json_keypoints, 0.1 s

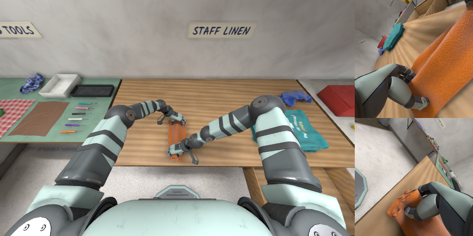R 349 10 819, 0 0 -100, 3 100 0, 23, tips 13 25 103, 18 60 105, 3 61 104, -11 60 102. L 561 1 820, 1 -1 -100, 4 100 -1, 57, tips 13 -5 104, 17 -73 105, 3 -75 105, -10 -74 102. Base. Head 0 55. Camera 126 0 1516, 57 0 -82, 0 -100 0
{"right": {"points": [349.4, 9.9, 939.1, 348.2, -11.6, 819.1, 349.5, 31.7, 819.2], "thumb": [12.8, 24.9, 103.0], "index": [17.7, 60.1, 105.0], "middle": [3.3, 61.5, 104.5], "ring": [-10.6, 60.4, 102.2]}, "left": {"points": [559.0, 1.9, 940.1, 562.1, 39.4, 819.8, 559.0, -37.4, 820.4], "thumb": [12.7, -4.5, 103.8], "index": [17.4, -72.8, 104.8], "middle": [3.4, -75.1, 104.7], "ring": [-10.3, -74.0, 102.0]}, "base": [0.0, 0.0, 0.000], "head": [0.000, 0.960]}

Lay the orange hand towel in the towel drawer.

{"right": {"points": [349.5, 9.1, 937.5, 347.8, -23.8, 817.5, 349.8, 42.1, 817.6], "thumb": [12.8, 9.1, 104.6], "index": [17.7, 69.4, 105.5], "middle": [3.3, 69.7, 105.0], "ring": [-10.6, 70.2, 102.2]}, "left": {"points": [558.9, 1.4, 936.8, 561.0, 24.6, 816.9, 559.2, -21.8, 816.8], "thumb": [14.2, -29.8, 100.8], "index": [17.4, -58.7, 103.8], "middle": [3.4, -67.7, 104.2], "ring": [-10.3, -67.8, 102.3]}, "head": [0.000, 0.957]}
